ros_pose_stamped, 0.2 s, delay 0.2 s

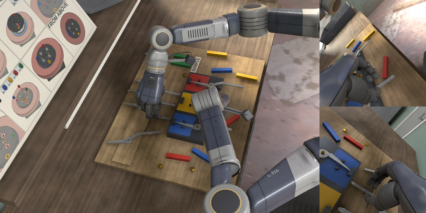R 595 34 48, 0 0 -100, 0 100 0, 18, tips 15 30 124, 24 63 125, 6 63 126, -10 40 66, -22 39 60. L 400 28 67, 5 0 -100, 5 100 0, 18, tips 15 -30 125, 24 -63 126, 6 -64 126, -10 -40 66, -21 -39 60. Base. Camera 267 815 1094, 24 -59 -77, -95 -32 -5
right_pose: {position: {x: 0.5953, y: 0.0342, z: 0.0482}, orientation: {x: -0.002, y: 1.000, z: -0.002, w: 0.001}}
right_gripper: {position: 0.0181}
right_thumb: {thumb_x: 0.0153, thumb_y: 0.0301, thumb_z: 0.1245}
right_index: {index_x: 0.0237, index_y: 0.0631, index_z: 0.1252}
right_middle: {middle_x: 0.0062, middle_y: 0.0634, middle_z: 0.1255}
right_ring: {ring_x: -0.0097, ring_y: 0.0401, ring_z: 0.0660}
right_little: {little_x: -0.0215, little_y: 0.0390, little_z: 0.0601}
left_pose: {position: {x: 0.4002, y: 0.0277, z: 0.0666}, orientation: {x: 0.024, y: 0.999, z: 0.002, w: 0.023}}
left_gripper: {position: 0.0179}
left_thumb: {thumb_x: 0.0150, thumb_y: -0.0303, thumb_z: 0.1245}
left_index: {index_x: 0.0241, index_y: -0.0628, index_z: 0.1258}
left_middle: {middle_x: 0.0064, middle_y: -0.0635, middle_z: 0.1256}
left_ring: {ring_x: -0.0097, ring_y: -0.0401, ring_z: 0.0660}
left_little: {little_x: -0.0214, little_y: -0.0392, little_z: 0.0596}
base: {forward: 0.0000, left: 0.0000, turn_left: 0.000}

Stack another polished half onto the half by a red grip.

right_pose: {position: {x: 0.5958, y: 0.0338, z: 0.0312}, orientation: {x: -0.006, y: 1.000, z: 0.002, w: 0.001}}
right_gripper: {position: 0.0183}
right_thumb: {thumb_x: 0.0154, thumb_y: 0.0298, thumb_z: 0.1245}
right_middle: {middle_x: 0.0061, middle_y: 0.0632, middle_z: 0.1248}
right_ring: {ring_x: -0.0096, ring_y: 0.0402, ring_z: 0.0654}
right_little: {little_x: -0.0213, little_y: 0.0390, little_z: 0.0602}
left_pose: {position: {x: 0.4003, y: 0.0276, z: 0.0665}, orientation: {x: 0.024, y: 0.999, z: 0.002, w: 0.023}}
left_gripper: {position: 0.0178}
left_thumb: {thumb_x: 0.0147, thumb_y: -0.0298, thumb_z: 0.1245}
left_index: {index_x: 0.0240, index_y: -0.0628, index_z: 0.1259}
left_middle: {middle_x: 0.0064, middle_y: -0.0636, middle_z: 0.1256}
left_ring: {ring_x: -0.0097, ring_y: -0.0401, ring_z: 0.0658}
left_little: {little_x: -0.0211, little_y: -0.0393, little_z: 0.0592}
base: {forward: 0.0000, left: 0.0001, turn_left: 0.000}
